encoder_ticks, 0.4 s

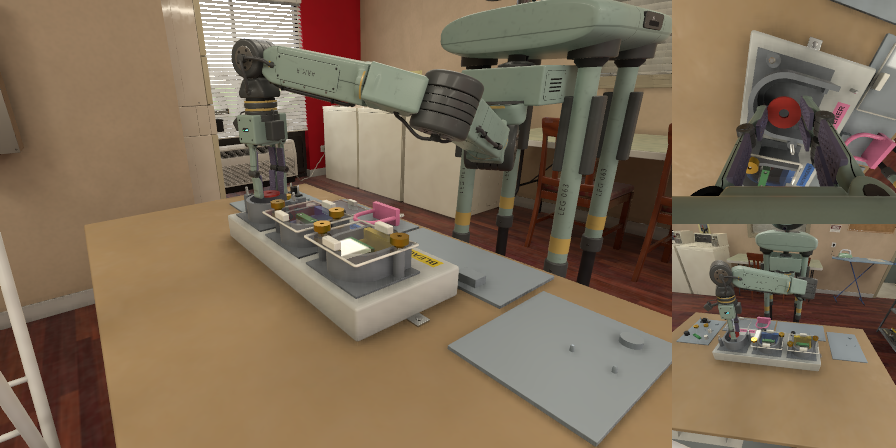R joints -24 107 77 88 73 102 11, 717 -203 115, 0 0 -100, -98 -20 0, 40. Torso joints 587. Base. Camera 1073 500 309, -56 -75 -34, -79 61 -3
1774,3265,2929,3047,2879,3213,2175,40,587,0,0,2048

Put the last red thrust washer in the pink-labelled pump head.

1773,3257,2936,3056,2886,3204,2171,34,587,0,0,2048
